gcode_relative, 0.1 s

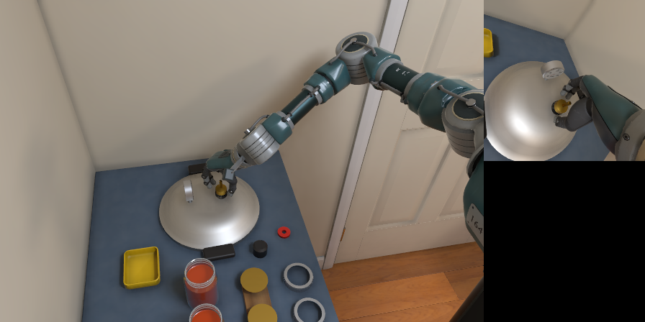R 502 -426 86, 1 1 -100, 73 -68 0, 46, tips 15 16 124, 24 77 125, 6 77 125, -10 40 66, -22 40 59. Base. Camera 584 342 944, -13 -70 -70, -98 18 0

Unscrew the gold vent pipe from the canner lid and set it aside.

G91 G1 X-0.7 Y0.0 Z-0.5 A0.1 B0.1 C-12.4 S46.0
